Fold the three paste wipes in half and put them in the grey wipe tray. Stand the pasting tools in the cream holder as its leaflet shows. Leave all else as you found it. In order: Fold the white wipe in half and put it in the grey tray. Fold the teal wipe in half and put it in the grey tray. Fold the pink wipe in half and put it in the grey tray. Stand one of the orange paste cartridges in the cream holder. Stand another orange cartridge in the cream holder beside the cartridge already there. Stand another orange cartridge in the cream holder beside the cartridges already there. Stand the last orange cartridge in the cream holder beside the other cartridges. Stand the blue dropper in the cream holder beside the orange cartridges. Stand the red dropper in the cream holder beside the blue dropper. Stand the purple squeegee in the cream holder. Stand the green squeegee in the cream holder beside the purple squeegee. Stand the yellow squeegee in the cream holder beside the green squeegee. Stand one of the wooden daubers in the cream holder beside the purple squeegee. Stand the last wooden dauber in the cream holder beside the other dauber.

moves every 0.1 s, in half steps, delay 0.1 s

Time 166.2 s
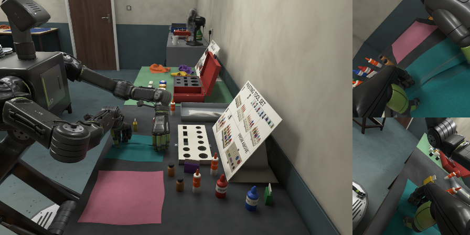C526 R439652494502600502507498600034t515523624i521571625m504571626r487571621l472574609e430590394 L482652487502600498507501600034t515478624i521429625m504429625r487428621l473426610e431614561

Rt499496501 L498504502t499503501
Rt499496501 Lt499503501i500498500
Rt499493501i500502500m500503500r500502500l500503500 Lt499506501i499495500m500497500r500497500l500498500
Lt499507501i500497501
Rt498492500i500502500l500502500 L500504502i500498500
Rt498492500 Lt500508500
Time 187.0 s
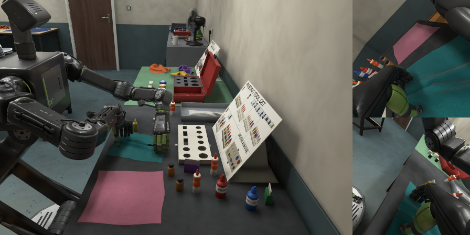C526 R439651501502600504507496600067t515506624i521588626m504587625r487588622l472590609e433592400 L482652487502600496507504600066t515493625i521413626m504413625r487412621l473412609e431615561

R498504496 L498502504
R498504492 L498502508
R498504490 L498502512
R500502490 L500502514t500502500
R498502490t501497500 L500504514t501504500
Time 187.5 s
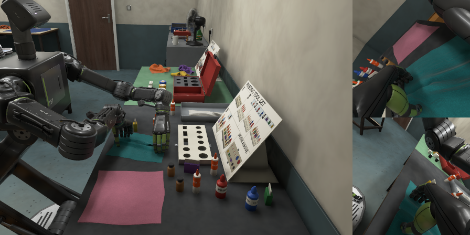C526 R439651500502600504507496600064t515509624i521588626m504587625r487588622l472590609e432591399 L482652488502600496508504600063t515491625i521413626m504413625r487412621l473412609e431615561

R498504490t500495500 L498504514t501505499
R498504490t500494500 L498504514t501507499
R498504488 L498502516t501508500
R498504488t500492500 L498502514t501509500
R498504488t500491500 L500502514t501508500
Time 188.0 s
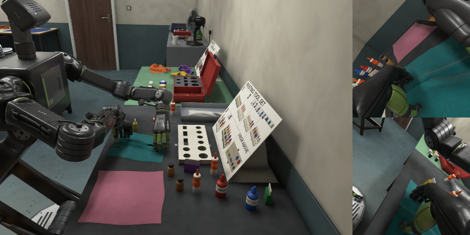C526 R439651498502600504507496600062t515511625i521588626m504587625r487588622l472590609e431591397 L482652491502600496508504600063t515491624i521413626m504413625r487412621l473412609e430615563

R498504488t500490499 L500502514t501508500
R498504488t500490499 L500502514
R498504488 L498502514
R498502488 L498502516
R498504488t500494500 L498502516
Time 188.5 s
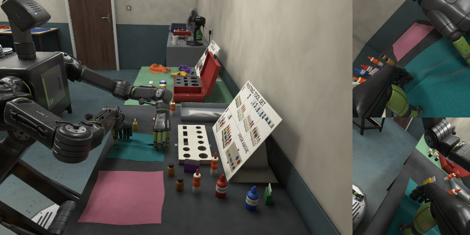C526 R439651496502600504507496600067t515506624i521588626m504587625r487588622l472590609e430591395 L482652493502600496508504600067t515495624i521413626m504413625r487412621l473411609e430615565

R498504488 L498504514
R498504488t499495500 L498502514
R498504488 L498502514t501504500
R498504488t499497500r500496500l500497500 L500504514
R498504488t500505500i500498500m500498500r500494500l500495500 L500502514t501502500r500503500l500502500
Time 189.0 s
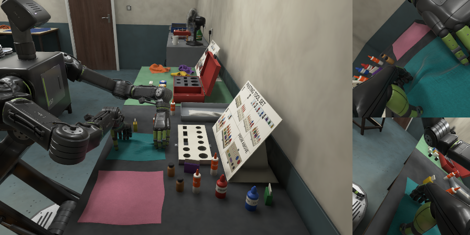C526 R439651493502600504507496600068t515505624i521588626m504588625r487588622l472590609e429591393 L482652496502600496508504600067t515495624i521413626m504413625r487412621l473411609e429615567

R498504488t500509500i500495500m500497500 L498504516t500496500i500502500m500502500r500505500l500504500
R498504488t500510500i500494500m500496500r500497500l500497500 L498504514t500491500i500505500m500503500l500503500
R498502490502500500500t500506500m500496500r500496500l500496500 L498504514t500490500i500506500m500504500r500505500l499501499
R498502492i500497500m500496500r500495500l500495500 L498504514t500494500m500504500r500505500l499500498
Ri500497500m500496500r500494500l500495500 Lm500505500r500505500l499501498
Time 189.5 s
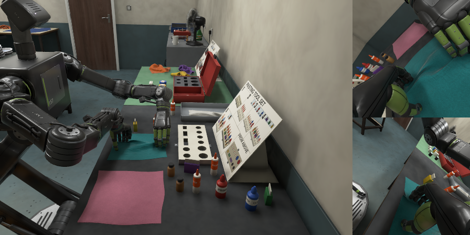C526 R439651491502600504508496600052t516515624i521582626m504583625r487581622l472582609e427590390 L482652499502600495508504600056t515487625i521418626m504414625r487417621l474419611e428616569

Rm500497500l500496500 Li500502500m500505500r500506500l499503498
Ri500498500m500497500r500496500l500496500 Li500502500m500504500r500505500l499503499
Li500502500m500503500r500504500
Ri500499500m500498500r500497500l500498500 Li500502500m500502500r500503500l500502500
Ri500499500 L498502502m500502500r500503500l500502500
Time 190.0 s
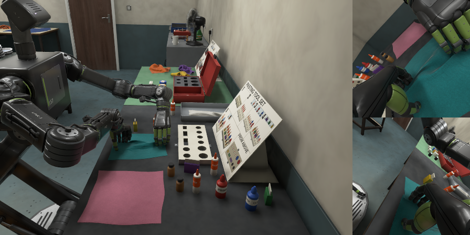C526 R439651490502600504508496600048t516516624i521579626m504578625r487574622l472576609e427590390 L482652500502600496508504600050t514485624i521421626m504420625r487424621l472423609e428615569

R498494500l500499500 L498494502
R498482500i500499500m500499500r500499500l500499500 L498482502t501499500i500501500m500502500r500502500l500502500
R498466502t499499500i500501500m500501500r500502500l500503500 L498466498
R496456504t499490500i500509500m500510500r500515500l500515500 L496454494t500507500i500493500m500493500r500488500l500488500
R496456508498498500500 L494452484502498500500t500510500i500491500m500490500r500488501l501487500
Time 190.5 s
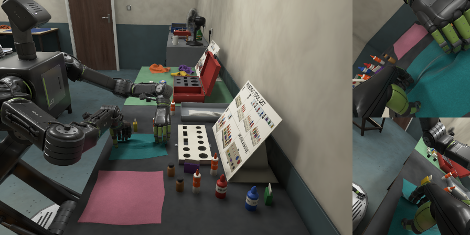C526 R439645491502600504507496600052t515514625i521580626m504580625r487577622l472581610e427587390 L482646499502600496507504600050t515485625i521421626m504421625r487425621l472422610e429613570

R496460516496498500500 L492456470504498500500t500508500r500488500
R496468520494500500500 L494466468504500500500
R496478516 L494476472504500500500l500499500
R498488510498500500500 L496484482l500499500
R498494504 Ll500499500
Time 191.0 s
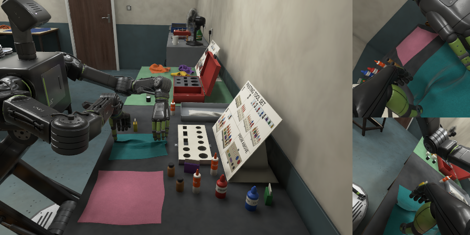C526 R438638494502600501507499600066t515506624i521587626m504587625r487587622l472590609e431583394 L481638492501600499506501600065t515493625i521413626m504413625r487413621l473412609e433610565

Ll500499500
Ll500499500
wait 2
R498502506500496500500t501502500r500499500l500498500 L498504502500496500500
R498506514500490500500t501507500i500497500m500498500r500496500l500495500 L498508506500492500500r500501500l500502500
R500512520500488500500t500505500i500496500m500495500 L498512508502490500500t500494500i500502500m500502500
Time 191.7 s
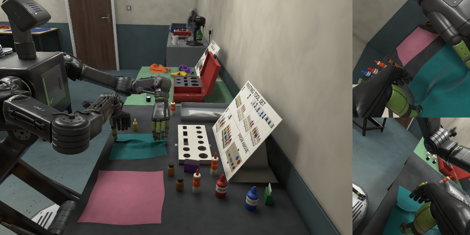C526 R438638495502600501506499600066t515507624i521587626m504587625r487587622l472589609e431583395 L481639492501600499505501600065t515494625i521413626m504413625r487413621l473410609e432610565

R500514522500488500500t500505500i500496500r500495500l500496500 L500516510502488500500t500498500r500502500
R500518520500488500500t500499500i500501500m500499500 L500520508500488500500t500495500i500502500
R498520516500490500500t500505500i500498500m500499500 L498522508500490500500t500501500
R498522512t500501500i500497500m500498500e506508514 L498522504
R498522506t500506500 L498524502
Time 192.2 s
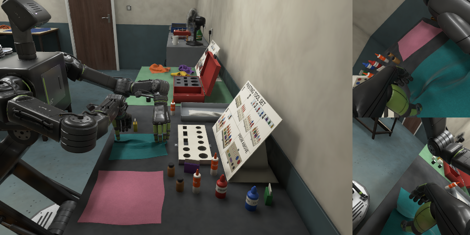C526 R439643500501600501495499600057t515512624i521584626m504583625r487581622l472583609e434586400 L481644495501600500495500600059t515489625i521415626m504415625r487415621l473412609e430613568

R498522504500500498500t500499500i500500499m499500500 L498524502
R498522502i500499500m500499500 L498522500
R498518502 L498516500
R498514502 L498512500
R498506500 L498506500
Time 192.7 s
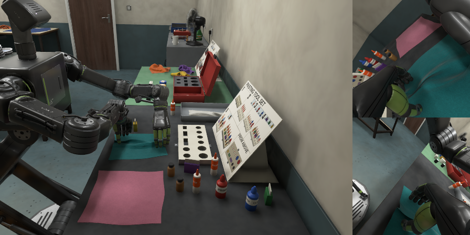C526 R439650501502600501494500600052t515514624i521580626m504581625r487581622l472583609e434589402 L481650495501600500495500600061t515491625i521415626m504415625r487415621l473412609e428616568

hold
Ri500501500
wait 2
R498500500 L498498500
R498502500 L498502500
R498504500 L498504500
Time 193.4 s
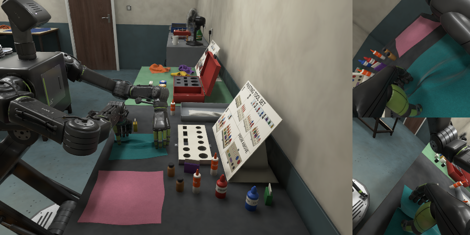C526 R439651501502600501495499600053t515513624i521581626m504581625r487581622l472583609e434590402 L481651495501600500495500600061t515491625i521415626m504415625r487415621l473412609e428616568

R498506500 L498504500
R498506500 L498502500
R498504500 L498502500
R498506500 L500504500
hold
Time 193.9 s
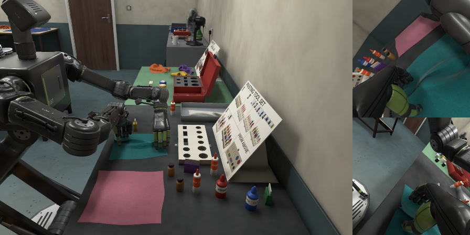C526 R439652501502600501495499600053t515513624i521580626m504580625r487581622l472583609e434590402 L481652495501600500495500600061t515491625i521416626m504415625r487415621l473412609e428617568

Li500499500
R500504498
Rt500499500i500502500m500502500r500502500l500502500 L498504500t500502500i500497500m500498500r500498500l500499500
Rt500498500i500503500m500503500 Li500496500m500497500
R498504498t500496500i500505499m500505500r500503500l500503500 Lt500505499i500494499m500495500r500497500
Rt499495500 Li500493499m500495500
Rm500504500 L498504498t500505500i500493500
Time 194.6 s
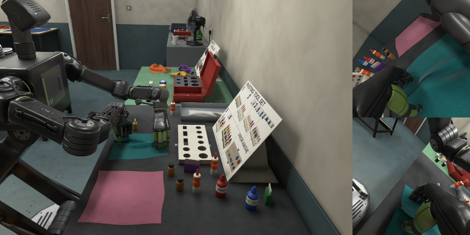C526 R439652501502600501494500600055t515513624i521582625m504583625r487583622l472585609e434590402 L481652495501600500495501600063t515492624i521415625m504413625r487413621l472411609e428617568

Rt499495500i500500501 Li500496500m500496501
Rt499492500i500501501m499504500r500502500l500502500 Lt500505500m499493501r500498500l500496499
Li500499500
R498504496t499491500 Lm499492501
Rm500501501l501500500 L498504498i500501500
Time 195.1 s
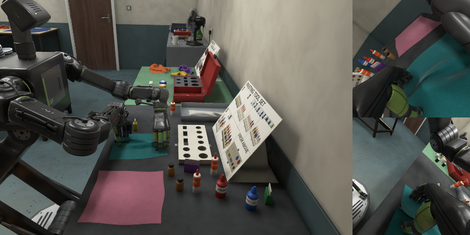C526 R439652502502600501494500600062t515510624i521585626m503588625r487586622l472588609e434590403 L481652495501600500495500600073t515498624i521408625m504412625r487410622l472407608e428617568

Rt500490500i500503500m500502501r500502500l501501500 Li500499500m499489500r500498500l500499500
Lm499489501
R498506496t500493499m501502500 Lt500500501i500499501m500489501
Rt501504500i500498500m501499500r500495500l500495500 Lm500490501
R498504496t501513500i500494500m500497500 Li500501500
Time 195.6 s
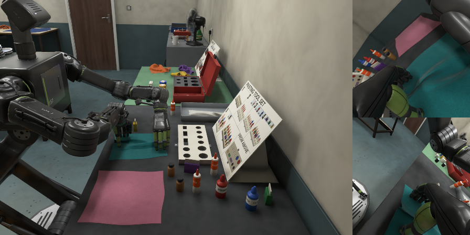C526 R439652501502600501494499600072t515502624i521588626m504588625r487588622l473589609e434591402 L481652495501600499495501600076t515499624i521407625m504409625r487408622l472408608e428617568

Rt501520500i500491500m500495500 L498504498i500499500m500495500r501503500l500501501
Rt501520500i500491500 Lt500493500i500502500m500502500r501504500l500503501
Rt501515499m500495499r500497500l500498500 Lt500486500i500506501m500505500
Rt501510499m500495500r500495500l500495500 L498502498t500482500i500508501m500506500r500502500
R498504502t501507499i500496499m500496500r500494500l500494500 Li500508500r500502500l500501500
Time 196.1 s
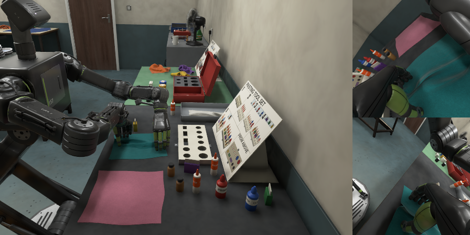C526 R439652501502600500495500600055t515513625i521580626m504583625r487582622l473584609e434590402 L481652495501600500495501600072t515496625i521409626m504409625r488412622l472410609e428617568

R498500500t500503500i500497500r500497500l500497500 L498502502t501492500i500505500
R498496500t500497500i500503500m500503500r500504500l500501501 L498498500t500502500i500500499m500498500r500498500l500497499
R498492500t500491500i500509500m500508500r500511500l500510500 L498496500t500511499i500495499m500494500r500494500l500495499
R498490500t500488500i500510500m500509500r500512500l500511499 L498494500t500514499i500493499m500493500r500493500l500495499
Ri500507500 L496492500i500495500l500497499
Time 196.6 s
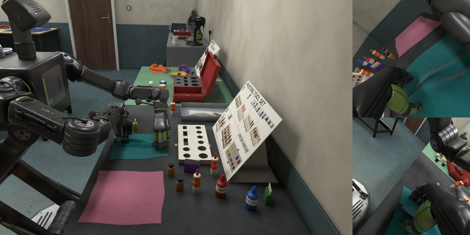C526 R439651501502600501494500600055t515513624i521582626m504583625r487582622l472583610e434590402 L481652494501600500495500600063t515489625i521411625m504411625r488410622l472408608e428616567

Rl500504499 Lm500498500l500498499
L498496500
R498498500
Rt500498500i500502500m500502500r500502500l500501500 Lt500502500i500498500m500498500r500498500l500497499
R498502498 L498500498
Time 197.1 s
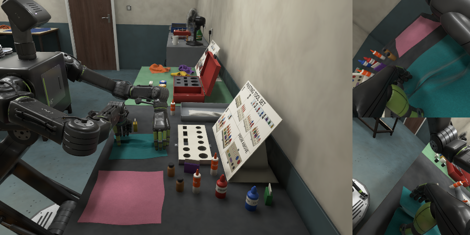C526 R439650501502600501494499600070t515504624i521589626m504589625r487590622l472592608e434590402 L481651495501600500495500600079t515500624i521406625m504406625r488406622l473407608e428616568

R498504498 L498502498
R498504500 L498504500
R498504500t500498500i500502500m500502500r501502500l500503499 L498504500t500502500i500498500m500498500r500498500l500498499
R498504500 L498504500
R498504500 L498506500
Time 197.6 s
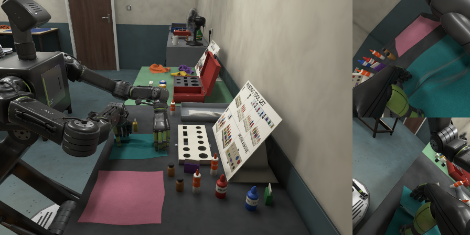C526 R439652501502600501494499600075t515502624i521591626m504591625r488592622l472593608e434591402 L481652494501600500495500600084t515503624i521403625m504404625r488403622l473404606e428617567

R498506500
Rt500497501i500503500m500504501r500502500l500501499 Lt500502500i500498500m500495500r500498500l499497499
Ri500504500 L498504500502500500500
R498504498t500496500i500504500m500505501 Lt501503500i500498500m500494501
Lm500494501
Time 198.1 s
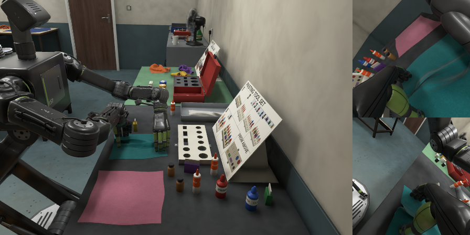C526 R439652501502600501495499600078t515501625i521594626m504593625r488595622l473592608e434591402 L481652494502600500495501600087t515504624i521401625m504403625r488401622l472401605e428617567

Rt500494499i500502500m501507500r500502500l499505498 L498506498t501504500i500497500m500492501r500498500l500498499
Rt500495499i500501500 Lt500502500i500498500m500491500
R498504498m501507500 L498504498m500490500
Rm500507500 Lt500499500i500501500m500489500r500499500
Rt501496499i499502499m500509500r500502499l500503499 Lt500501500i500499500m500487499r500498500l500499499
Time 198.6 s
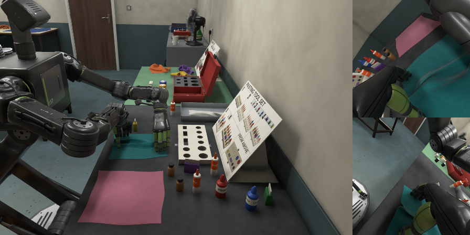C526 R439652501502600501495499600085t515496624i521596626m504594625r488597622l472595607e434591401 L481652494502600499495501600093t515508624i521399626m504402626r488399622l472399604e428617567

Rm500510500 L498504496m500487499r500498500
Rt501495500i499504500m500512500r500503500l500504498 Lt500503499i500497499m500487498r500497500l500497499
Rt500498500i500502500l500502499
Rt500501500m500511499 Lm499493499r500498500
Rt500503500m500508499 Lm500503501
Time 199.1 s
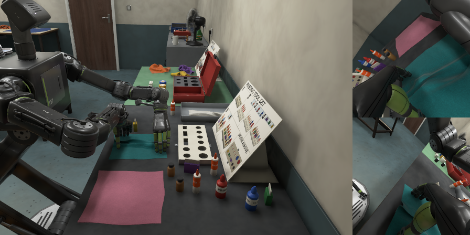C526 R439652500502600501495499600096t515491624i521600625m504602625r488600622l472600605e433591401 L481652494502600500495501600096t515511623i521398626m504387624r488395622l472398603e428617567

R498502500t500501500i500502500m500507499r500502500l500502499 Lt500502500i500495498m500506501r500498500l500498499
R498502500t502501501 L498502500i500494498m500506501
Rm500504500 L498504500t500501500i500493498m500504501
R498504500t500502500m500501500 Li500493497m500504500l500499499
Rt500503501i500499501m500501501r500496500l500497501 Li500497499m500504501
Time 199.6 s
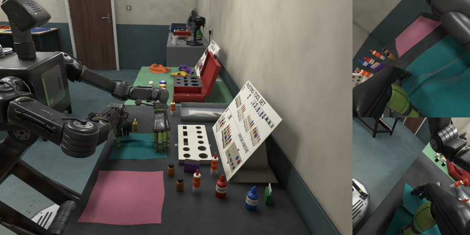C526 R439652500502600501495499600096t516491624i521601625m504609625r488602622l472601604e434591402 L481652493502600499495501600096t515513623i521394624m504391625r487393622l472396603e428617567

Rt499508502i500496501m500497501l500497502 Li500499500m500504501
Rt500514503i500493501m500494501 Li501500500m500505501
Rt500517503i500491501m500493501 L498504502i500501500m500505501
Rt500519503i500492501m500493501
Rt500515502 Lm500505501
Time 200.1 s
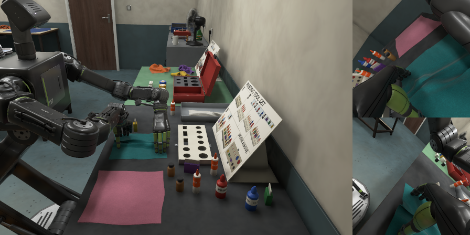C526 R439652500502600501495499600088t515497626i521596626m504605625r488598622l472598605e434591401 L481653493502600499495501600096t515513623i521394624m504392625r487393622l473399604e428617567

Rt500510501i500497501m500497500
R496506500t500505500i500499500r500499500 Lt500499500m500505501
Rt500502500i500501500m500499500l500499500 Lm500506502
Rt500501500r500499500l500499501
Rt500499500i501502500r500499500
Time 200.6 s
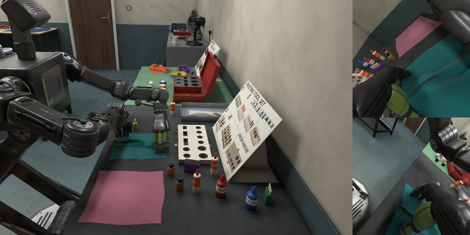C526 R439652500502600501495499600084t515500626i520594627m504603625r488597622l472597606e434591401 L481652493502600499495501600096t515512623i521394624m504393625r487393622l473399604e428617567

Ri501502499 L498506504
Rt500498499i501503499m500501500
Rt500497499
Rr500499500l500499500 Lm501506501
Rm500501500r500498500l500499501
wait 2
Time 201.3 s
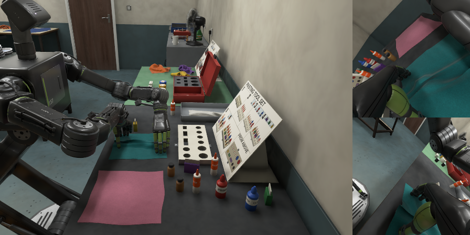C526 R439652500502600501495499600086t515499625i521596626m504602625r488595622l472596606e434591401 L481652493502600499495501600096t515512623i521394624m504393625r487393622l473399604e428617567

hold
Lm500507502
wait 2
R498502498 L498504506
R498498498m500501500 L498500506m500507501
R498494500t500497500i500501500m500499500r500502500l500501500 L498496504
R498490500t500496500i500503500r500504500l500503499 L498492504t500499501i500501501m501508501r500501500l499498499
R498488500t500496500i500504500m500498500r500506500l500504498 L498490502
R498488500i500502500m500498500 L498488502t500498501i500502501m500502500r500502500
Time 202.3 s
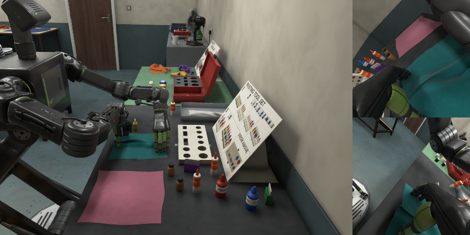C526 R439651500502600501494500600091t514495625i521599626m504602625r488598622l472598606e434590401 L481652494501600500495500600096t515512623i521394624m504400627r487394622l472398604e428616567

R498490502 L498488500m500497499
R498492500m500501500r500499500l500499500 L498490500t500496501i500503501r500505500l500503501
R498492498t500504501i500498500m500499500l500499500 L498492500t500492502i500504501m500499499r500504500l500502501
R498494496t500503500i500497500m500497500r500497500 L498492502t500494500m500503499r500504500l500503502
R498494494t500503501i500499500m500498500l500499501 L498492504t500496500i500505500m500504500r500505500l500502501
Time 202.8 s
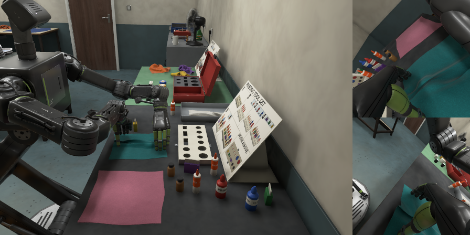C526 R439649500502600501495499600092t515494625i521599626m504601625r488600622l472599605e434589401 L481650494501600500495500600094t515507625i521398625m504398626r488399622l472402605e429616567

R498496490t500501499i500498499m500496500r500497500l500498502 L496494504t500496499i500510500m500505500r500510500l500504502
R498496488t501500500i499500500m500499500 L496494504t500496500m500505500r500505500l500503501
R498496488t500505501i500497501m500498500r500497500l500498501 L496494504t500495500i500507500m499510500r500505500l500503501
R498496488t500499500i500499500 Lt500495500m499505500r500505500l500505502
R498496488t500504500i500496500m500498500 L498496502t500495500i500503500m500505500
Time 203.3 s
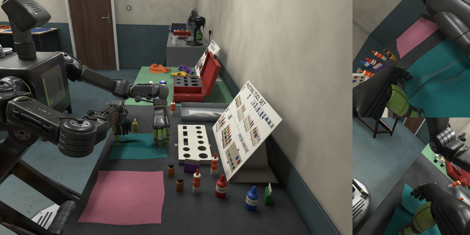C526 R439648497502600501495499600083t515499626i521596626m504597625r488596622l472597606e432588398 L481648495501600500495500600074t515498624i521410626m504409625r488408622l473409608e429615568

R498498488t500510501i500494500m500497500 Lt500499500i500498500m501500500
R498500490t500499499i500500499m500498500 Lt500496500i500501500m500502500
R498502490t500499500i500500499 L498502500t499498500i500502500m500502500r500501500
R498502490t500505500i500497500m500497500 L498506500t500494500i500502500
R498504492t500498499i500500501m500499500 L498508500t500499500i500501500
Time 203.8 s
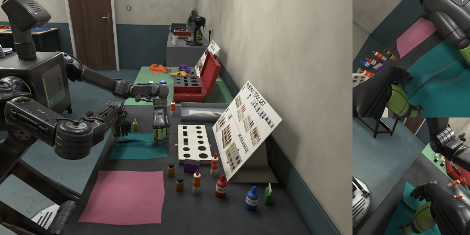C526 R439648495502600501495499600078t515501625i521593625m504594625r488595622l472596606e431588396 L481648495501600500495500600067t515494624i521412626m504412625r488412622l472410609e429615568

R498506494i500503500m500501500 L498506500t500494500i500502500m500502500
R498506496 L498506500t500502500i500501500m500501500
R498506498 L498506500
R498506498 L498506500i500499500
R498506500 L498504500
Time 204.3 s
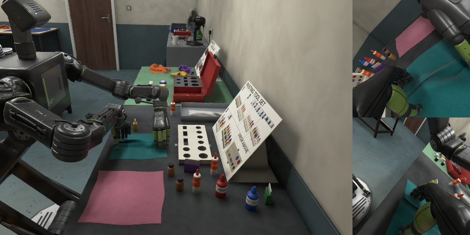C526 R439650493502600501495500600081t515499625i521595625m504594625r488595622l472596606e430590394 L481651495501600500495500600064t515492625i521414626m504414625r488412622l472410609e428616568

R498506500 L498502500
R498504500 L498500500
L498500500
hold
hold
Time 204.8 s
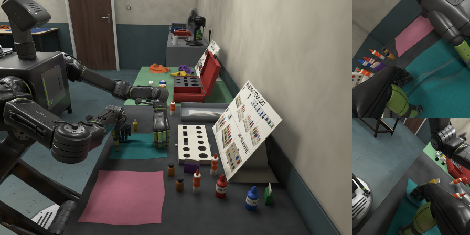C526 R439651493502600501495500600081t515499624i521595625m504594625r488595622l472596606e430590394 L481652495501600500495500600065t515493624i521413626m504414625r488412622l472410609e428617568

hold
R498500500 L498500500
R498504500 L498502500
R498506500 L498504502
R498506500 Lm500499500
Li501500499
L500506500
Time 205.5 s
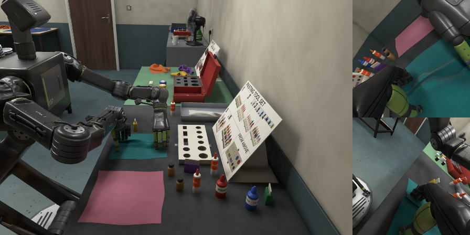C526 R439652493502600501495499600081t515499624i521595625m504594625r488595622l472596606e430591394 L481652495502600500495500600065t515493624i521413626m504413625r488412622l472410609e428617568

hold
L498504502
hold
R498504500t501501500i500499500m500500501r500496500l501496502 Lt500499500i500502501m500500501r500504500l500504500
Rt501508501i500496501m500498501r500494500l501494502 Lt500494500i500505500m500501500r500508500l500508500
Rt501515501i500492501m500496500 L498506502t500489500i500507500m500503500
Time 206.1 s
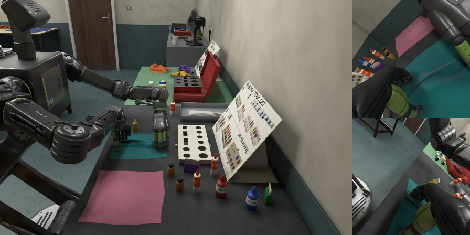C526 R439652493502600501495499600081t515499624i521594625m504594625r488593622l472594607e430591395 L481652495502600500495500600064t515493624i521414625m504414625r488415622l472414610e428617568

Rt501520501i500490501m500494500r500497500 Lt500486499i500509500m500504500
L498504502t500485499i499508500m500505500r500502500l500501500
R498504500t501517500i500494500m500495500r500498500l500498501 Lt501486499i499509500m500505500r500503500l500502500
Rt501515499i500494500m500497500r500497500 Lm500505499r500504500l500504500
R498504502t501515499i500493500m500497500r500496500l500496501 Lt500499500i500505500m500502500r500502500l500502500
